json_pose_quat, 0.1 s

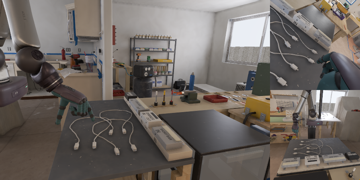R 402 -237 143, 0 0 -100, 100 0 0, 72, tips 15 -12 123, 15 105 124, 6 43 75, -10 40 66, -21 39 59. Base. Camera 449 -810 394, 27 93 -25, 96 -27 3
{"arm": {"position": [0.402, -0.237, 0.143], "rotation": [0.001, -0.707, -0.707, 0.000], "gripper": 0.072, "thumb": [0.015, -0.012, 0.123], "index": [0.015, 0.105, 0.124], "middle": [0.006, 0.043, 0.075], "ring": [-0.010, 0.040, 0.066], "little": [-0.021, 0.039, 0.059]}, "base": [0.000, 0.000, 0.000]}

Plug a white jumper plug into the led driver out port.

{"arm": {"position": [0.405, -0.235, 0.149], "rotation": [0.009, -0.666, -0.746, -0.005], "gripper": 0.054, "thumb": [0.015, 0.000, 0.125], "index": [0.015, 0.088, 0.126], "middle": [0.006, 0.043, 0.074]}}
